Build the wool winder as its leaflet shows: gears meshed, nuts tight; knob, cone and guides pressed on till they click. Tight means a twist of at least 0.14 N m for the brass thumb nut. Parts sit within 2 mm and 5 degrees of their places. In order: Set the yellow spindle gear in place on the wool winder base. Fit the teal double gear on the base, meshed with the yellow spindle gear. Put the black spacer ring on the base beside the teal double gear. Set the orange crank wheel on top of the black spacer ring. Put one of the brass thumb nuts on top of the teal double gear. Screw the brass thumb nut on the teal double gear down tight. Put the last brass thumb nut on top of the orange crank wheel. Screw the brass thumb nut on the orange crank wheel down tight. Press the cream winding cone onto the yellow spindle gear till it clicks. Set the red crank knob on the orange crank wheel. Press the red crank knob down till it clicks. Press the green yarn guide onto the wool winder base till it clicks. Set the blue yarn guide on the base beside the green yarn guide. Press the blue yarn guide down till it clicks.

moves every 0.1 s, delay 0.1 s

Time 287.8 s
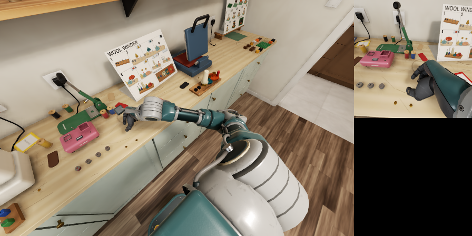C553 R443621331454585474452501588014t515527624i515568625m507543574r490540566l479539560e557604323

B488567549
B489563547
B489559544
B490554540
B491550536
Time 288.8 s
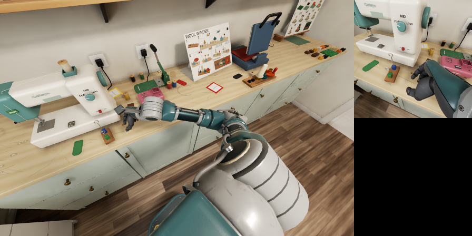C553 R443621332454585474452501588014t515527624i515568625m507543574r490540566l479539560e557604323

B499509506
hold
hold
hold
hold
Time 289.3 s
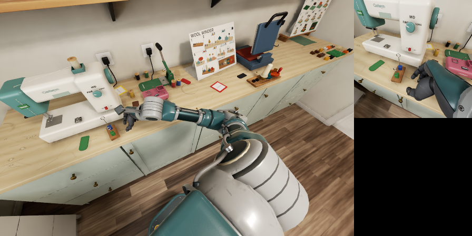C553 R443621332454585474452501588014t515527624i515568625m507543574r490540566l479539560e556604323

hold
R493502502499500503500
R487506506497500506500
R483509507496500507500
R481509506497499508500
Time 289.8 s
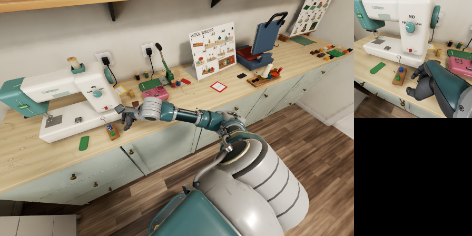C553 R438623334449581471452501588014t515527624i515568625m507543574r490540566l479539560e555607322

R481507505497499508500
R484505504497499507500
R491503502
R497501501
hold
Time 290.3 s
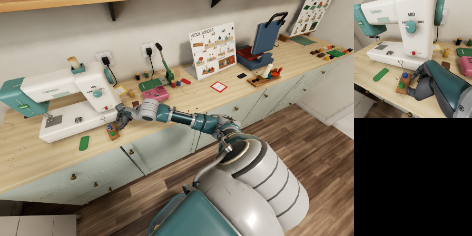C553 R431626336442574467450500587014t515527624i515568625m507543574r490540566l479539560e552610320

hold
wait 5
R492506495500497500500
R485512492500495500500
R482515490500494500500
R484516490500494500500
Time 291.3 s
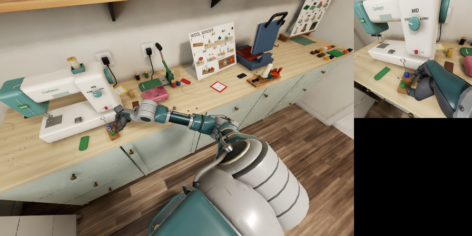C553 R427629334444574464446500584014t515527624i515568625m507543574r490540566l479539560e547611320

R487515491
R490512492t500503500i500497500
R494507494t500505500i500495500
R497504496t500505500i500495500
R498502498t500505500i500495500
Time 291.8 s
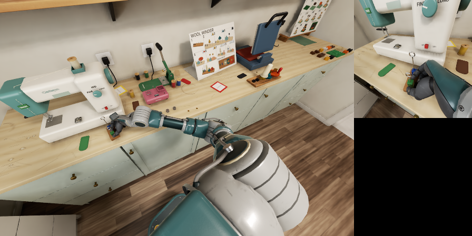C553 R422635330445574462443500582009t515530624i515564625m507543574r490540566l479539560e544614318

Rt500504500i501495500
Rt500505500i501495500
Rt501504499i501496499
Rt501511496i501489496m500500498r500500498l500500498
Rt502518493i503482493m500500497r500500497
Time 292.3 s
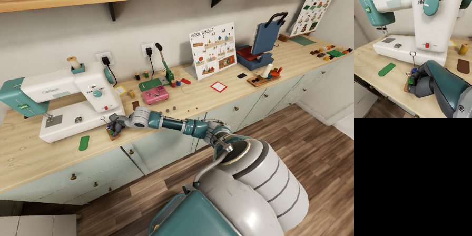C553 R422636330445574462443500582004t515533625i516561626m507543574r490540566l479539560e543614318

Rt502520492i503481492m500500497l501500497
Rt502520493i504480492m500500497r500500497l501501497
R500498498m500500497r500500497
R500493498m500500497r500500497l500500498
R501487499m500500497r500500497l500500498
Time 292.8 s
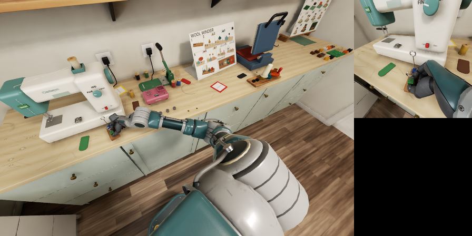C553 R422635330445574462443500582002t515535624i519560626m507543569r490540561l479540556e543614318

R503483500500501500500
R506483501500502501500t505519493m500500497r500501497l500501498
R513484506500505501500
R519485512500507501500
R522483520499509501500m500501498r499501499l500501498e519490504
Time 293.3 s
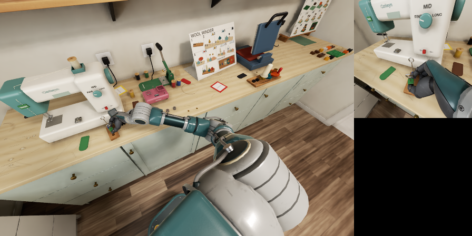C553 R426627333443574465447500585001t514535624i520560626m507543565r491541557l479541553e548612319

R521481526499511501500e517488506
R517476531500512501500
R513473534500513500500t506519493m500501499r500502499
R511472534500514499500
R511475532500514499500
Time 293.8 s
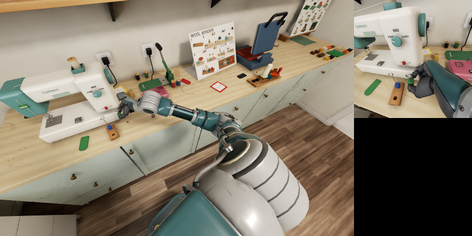C553 R434616349435573477467500594002t515535624i520560626m507545563r490543556l478541551e551607323

R513479526501512499500
R515483520501510498500
R510490510500506499500
R504496503
hold
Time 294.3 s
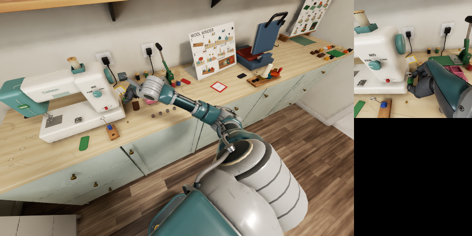C553 R440607360434574488483500599003t517535624i520560626m507545562r490543556l478541551e551604325

hold
Rt505519493 B500500499
B501498495
B504496487
B507493477
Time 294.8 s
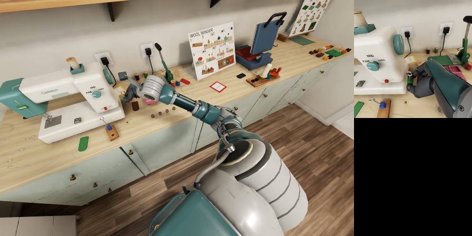C553 R440607361434574488483500599003t519534624i519560626m507545562r490543556l478541551e552604325

B510491467
B512488459
B515485451
R500499498 B517482443
B519481435
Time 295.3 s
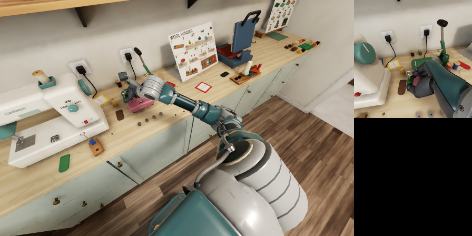C553 R440607361434574488483500599003t519534624i519560626m507545562r490543556l478541551e552604325

B520479430
B521477425
B522476422
B523475418
B523475417
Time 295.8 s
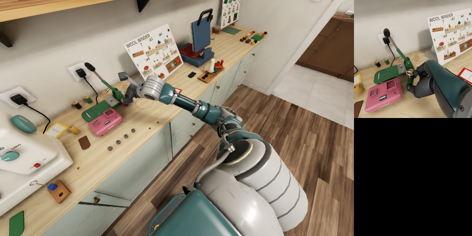C553 R440607361434574488483501599003t519534624i519560626m507545562r490543556l478541551e552604325

B524474416
B523475417
B523475418
B522476421
R500499498501501500500 B522477425
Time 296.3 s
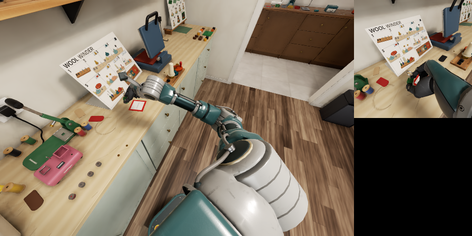C553 R440607360434574488483501599003t519534624i519560626m507545562r490543556l478541551e552604325

B520479430
B518481436
B516483443
B515485450
B512488458
